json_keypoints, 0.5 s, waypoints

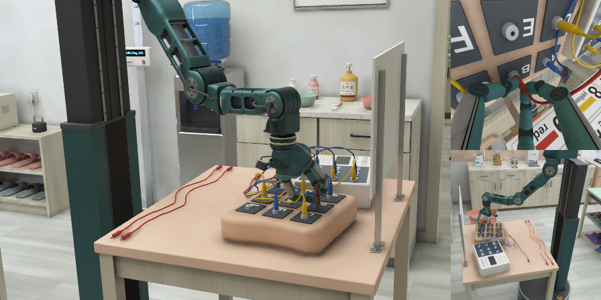R 581 -142 109, 44 47 -76, 51 56 65, 4, tips 0 -21 152, 6 3 152, -3 2 151. Base. Camera 911 -1449 552, -39 89 -24, 92 39 -4
{"arm": {"points": [528.0, -198.7, 200.4, 574.9, -149.1, 100.9, 587.5, -135.4, 116.7], "thumb": [0.0, -21.1, 151.8], "index": [5.8, 3.4, 151.5], "middle": [-3.3, 1.9, 151.5]}, "base": [0.0, 0.0, 0.000]}

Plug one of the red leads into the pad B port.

{"arm": {"points": [528.9, -196.4, 195.8, 571.8, -150.4, 91.7, 592.3, -128.0, 117.7], "thumb": [0.0, -17.8, 152.0], "index": [17.2, 9.9, 152.3], "middle": [-17.4, 10.0, 152.1]}, "base": [-0.1, 0.0, 0.000]}
